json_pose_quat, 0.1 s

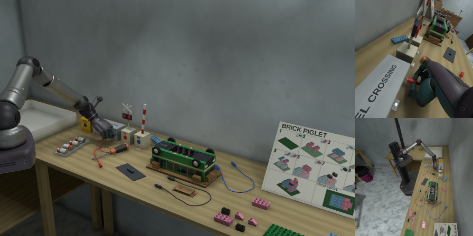R 548 372 29, 25 19 -95, 53 -85 -3, 0, tips 18 35 106, 19 57 108, 7 45 63, -10 43 56, -22 42 51. Base. Camera 80 -1593 943, 37 85 -37, 92 -40 0
{"arm": {"position": [0.548, 0.372, 0.029], "rotation": [0.060, -0.950, -0.269, -0.148], "gripper": 0.000, "thumb": [0.018, 0.035, 0.106], "index": [0.019, 0.057, 0.108], "middle": [0.007, 0.045, 0.063], "ring": [-0.010, 0.043, 0.056], "little": [-0.022, 0.042, 0.051]}, "base": [0.000, 0.000, 0.000]}

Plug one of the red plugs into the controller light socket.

{"arm": {"position": [0.551, 0.377, 0.029], "rotation": [0.061, -0.949, -0.270, -0.149], "thumb": [0.019, 0.056, 0.093], "index": [0.023, 0.035, 0.090], "ring": [-0.011, 0.042, 0.056]}}
